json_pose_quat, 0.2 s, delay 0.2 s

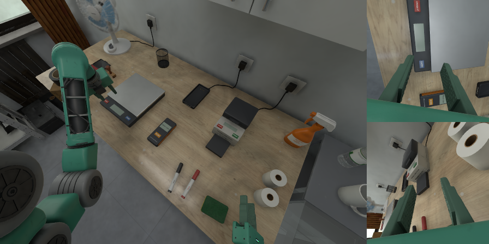R 432 -61 340, 75 58 -31, 26 -69 -67, 45. L 213 604 404, 13 22 -97, 99 -1 13, 49. Base. Head 55 60. Camera 239 53 918, 29 41 -87, 82 -57 0
{"right": {"position": [0.432, -0.061, 0.340], "rotation": [0.388, -0.808, 0.052, -0.440], "gripper": 0.045}, "left": {"position": [0.213, 0.604, 0.404], "rotation": [0.034, -0.699, -0.703, -0.124], "gripper": 0.049}, "base": [0.000, 0.000, 0.000], "head": [0.960, 1.047]}

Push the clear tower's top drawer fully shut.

{"right": {"position": [0.432, -0.059, 0.340]}, "left": {"position": [0.212, 0.606, 0.405], "rotation": [0.033, -0.699, -0.703, -0.125]}, "base": [0.009, -0.023, -0.041]}
